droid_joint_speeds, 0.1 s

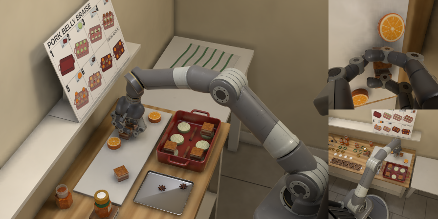R joints -2 48 3 66 -15 61 -29, 813 57 56, 23 7 -97, 94 25 24, 58, tips 0 -43 176, 30 -21 141, 0 38 178, -30 -21 141. Torso joints 676. Base. Camera -219 1076 1376, 48 -59 -65, -78 -62 -1

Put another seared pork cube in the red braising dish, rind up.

[0.00, 0.05, 0.00, -0.02, 0.01, -0.03, 0.01, 0.62, 0.000, 0.000, 0.000, 0.000, 0.000, 0.000, 0.000, 0.000, 0.000, 0.000, 0.000, 0.000, 0.001, 0.000, 0.000, 0.00]
